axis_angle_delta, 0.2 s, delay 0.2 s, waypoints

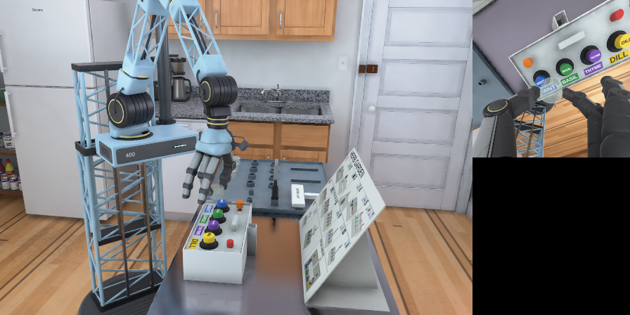R 617 32 1083, 0 -3 -100, 31 -95 3, 39, tips 0 -32 176, 30 100 175, 0 30 177, -30 96 176. Camera 1557 -573 1538, -77 55 -31, 58 81 1

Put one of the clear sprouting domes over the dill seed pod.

position: 8.5 -6.7 0.3; rotation: -0.39 -0.90 -0.19 0.4; gripper: 2.4; thumb: 0.0 1.1 -0.3; index: 0.0 0.0 0.0; middle: 0.0 -1.7 -0.5; ring: 0.0 0.0 0.0
